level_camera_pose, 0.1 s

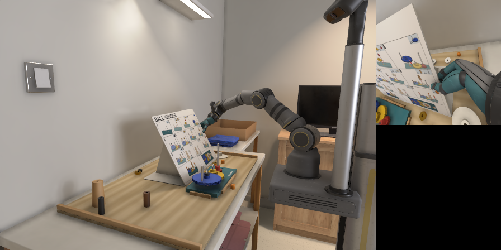R 81 239 1308, -13 44 -89, -79 49 35, 0, tips 12 32 104, 19 43 106, 5 43 104. Base. Camera 391, 0 15 99, 100 -1 0
R520560577487544411421549535000t500500500i500500500m500500500 B500500500

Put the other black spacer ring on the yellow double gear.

Rt500499500i501501500m500501500
